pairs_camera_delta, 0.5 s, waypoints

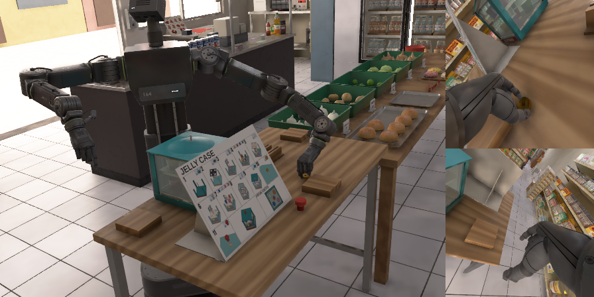R -429 47 1416, 8 92 37, 56 27 -78, 46, tips 12 -1 104, 13 79 106, 5 36 62, -8 33 55, -18 33 50. L 322 102 1695, 8 93 37, 83 -27 49, 13, tips 13 -21 104, 13 -57 106, 6 -37 59, -8 -34 53, -18 -33 48. Base. Camera 763, -8 -93 -37

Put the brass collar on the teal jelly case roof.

R: position x=+0 y=+0 z=+0 grip=-1 thumb thumb_x=+0 thumb_y=+0 thumb_z=+0 index index_x=+0 index_y=+0 index_z=+0 middle middle_x=+0 middle_y=+0 middle_z=-1 ring ring_x=+0 ring_y=+0 ring_z=+0 little little_x=+0 little_y=+0 little_z=+0 | L: position x=-48 y=-86 z=-45 rotation rx=+0.4 ry=-0.6 rz=+0.3 grip=-13 thumb thumb_x=+1 thumb_y=-12 thumb_z=-3 index index_x=+1 index_y=+11 index_z=-3 middle middle_x=+0 middle_y=+0 middle_z=-3 ring ring_x=+0 ring_y=+0 ring_z=-3 little little_x=+0 little_y=-1 little_z=-3 | base forward=+0 left=+0 turn_left=-0.1
